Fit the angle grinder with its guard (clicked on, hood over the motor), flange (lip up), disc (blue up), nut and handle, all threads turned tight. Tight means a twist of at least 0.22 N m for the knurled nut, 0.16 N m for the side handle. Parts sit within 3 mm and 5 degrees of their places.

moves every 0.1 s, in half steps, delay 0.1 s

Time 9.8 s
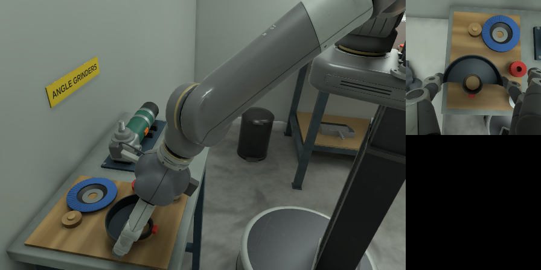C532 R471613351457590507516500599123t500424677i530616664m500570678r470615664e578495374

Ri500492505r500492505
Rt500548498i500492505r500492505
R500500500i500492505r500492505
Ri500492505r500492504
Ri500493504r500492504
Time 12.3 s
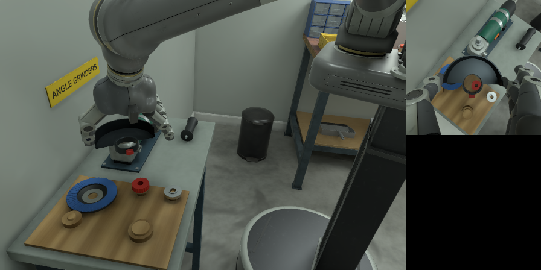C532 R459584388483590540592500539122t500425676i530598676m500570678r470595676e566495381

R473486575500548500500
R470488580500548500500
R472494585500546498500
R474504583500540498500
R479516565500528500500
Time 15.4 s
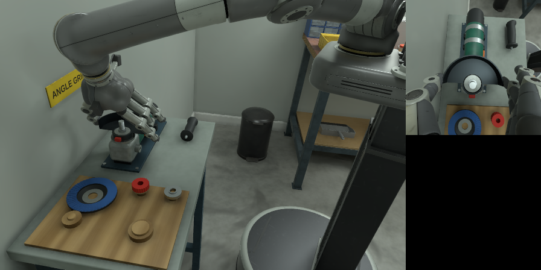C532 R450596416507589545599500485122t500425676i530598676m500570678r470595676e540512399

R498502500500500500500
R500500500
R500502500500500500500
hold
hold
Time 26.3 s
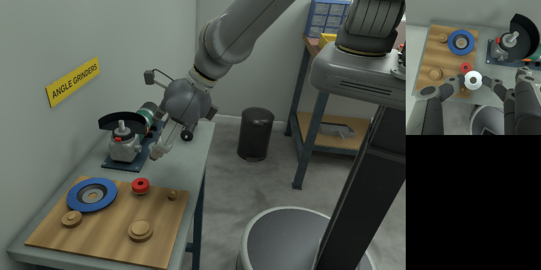C532 R479594388452588503507501600035t500469675i530603673m500528677r470596676e582463393

R437460562500502500500
R434468566
R432482566
R435494564
R446510556
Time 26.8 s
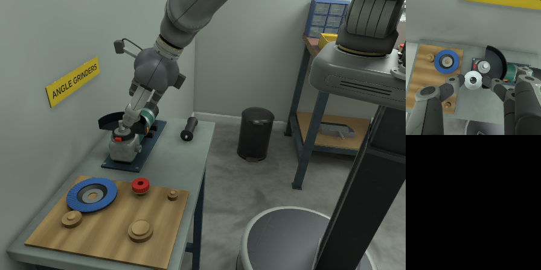C532 R459584407452588503507500600035t500469675i530603673m500528677r470595676e570460405

R459524542500500502500
R478528523
R493522507
R502510500
hold
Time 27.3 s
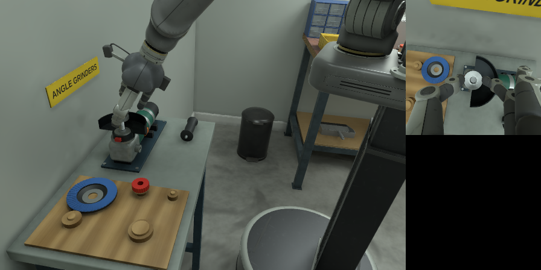C532 R451590415452588503507501600035t500469675i530603673m500528677r470595676e559464411

R502500500
hold
R500500500
R500502500
R498506502
R498510502
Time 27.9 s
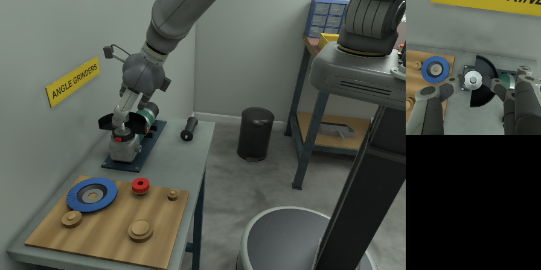C532 R451590415452587503507501600035t500469675i530603673m500528677r470595676e559464411

R500510500
R502508500
R502508500
R500510502
R500510500
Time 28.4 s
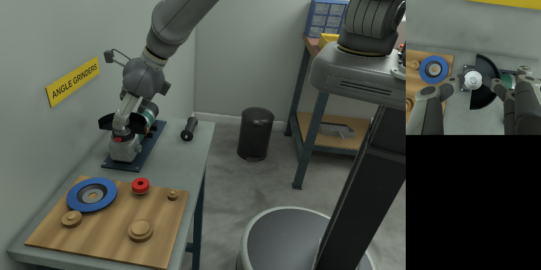C532 R451592415452587503507501600035t500470675i530603673m500528677r470595676e557465411

R500508500
R502508500
R502508500
R500510500
R500510500
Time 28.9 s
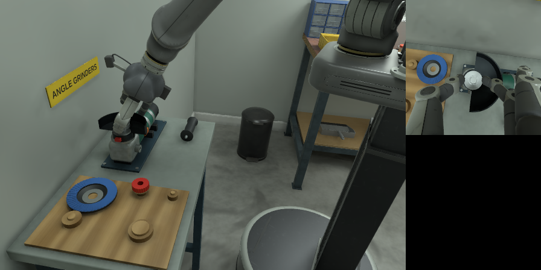C532 R451595415452587503507501600035t500470675i530603673m500528677r470595676e556467411

R500508500
hold
hold
hold
Rt500507498i500503498m500489497
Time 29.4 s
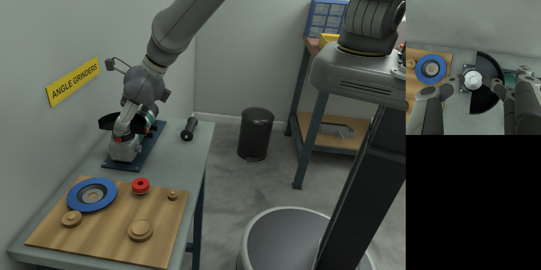C532 R451597415452587503507500600035t500470675i530603673m500528677r470595676e555467411

Rt500501500i500501500m500499500
Rt500498500m500501500
Rt500497500m500503500
Rt500496500m500504500
Rm500504500r500502499
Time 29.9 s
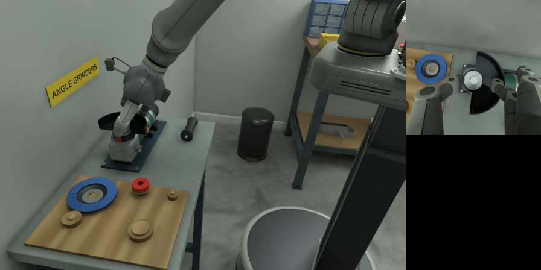C532 R451597415452587503507500600039t500467676i530603673m500530677r470595676e555467411

Ri500502499m500504500r500504498
Ri500501499
Ri500502499
Rm500502501
Ri500500501
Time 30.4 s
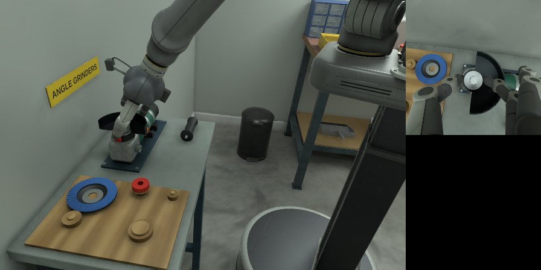C532 R451597415452587503507501600045t500465676i530604673m500533677r470598675e555467411

Ri500499500
R500496502i500501500
R500488502i500500501
R500476500i500504498r500508496
R500462500t500499500i500512492r500514492
R500462500i500513490r500516490
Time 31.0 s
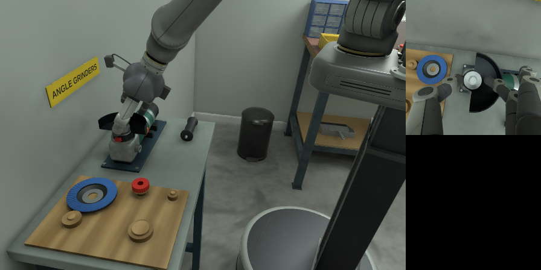C532 R451594415452587503507501600047t500465676i530606672m500534678r470600674e556466411

R502472500i500509493r500515490
R500484500r500512491
Ri500505496r500509493
Rr500506495
Ri500505496
